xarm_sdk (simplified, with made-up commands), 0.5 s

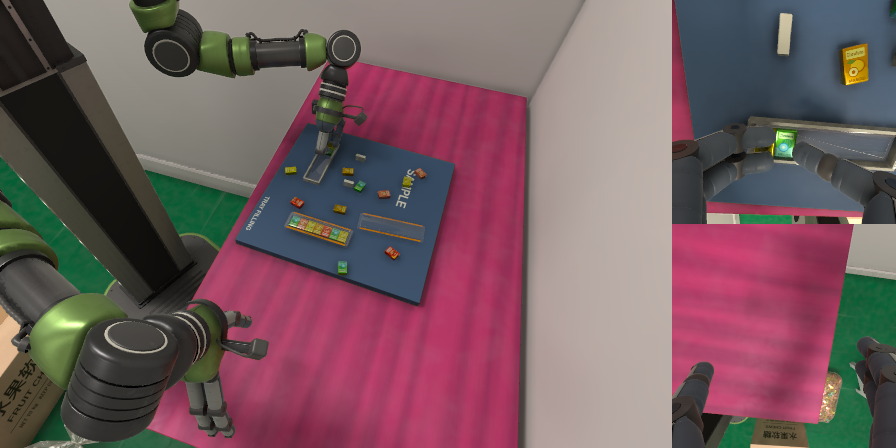R 646 -95 149, 15 7 -99, 58 -81 3, 126, tips 0 -75 146, 12 74 147, -12 74 147. L 378 424 34, 0 0 -100, 34 -94 0, 14, tips 0 15 129, 12 -15 131, -12 -15 130. Base. Camera 833 -123 716, -35 46 -82, 76 65 4
right.set_servo_cartesian([646.3, -95.0, 148.6, 178.2, -9.6, 35.8])
right.set_gripper_position(850)
right.move_thumb(0.0, -74.8, 145.6)
right.move_index(11.5, 73.6, 146.7)
right.move_middle(-11.5, 73.6, 146.7)
left.set_servo_cartesian([378.4, 423.9, 33.8, -179.8, 0.0, 19.9])
left.set_gripper_position(91)
left.move_thumb(0.0, 15.4, 129.1)
left.move_index(11.5, -15.2, 130.8)
left.move_middle(-11.5, -15.3, 130.4)
base.move(0.0, 0.0, 0.0)

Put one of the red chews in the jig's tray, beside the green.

right.set_servo_cartesian([646.4, -95.0, 148.5, 178.2, -9.7, 35.8])
left.set_servo_cartesian([381.4, 414.6, 53.9, -179.1, -3.7, 19.4])
left.set_gripper_position(132)
left.move_thumb(0.0, 18.7, 129.2)
left.move_index(11.5, -18.3, 130.9)
left.move_middle(-11.5, -17.9, 130.5)
base.move(0.1, 0.0, 0.0)
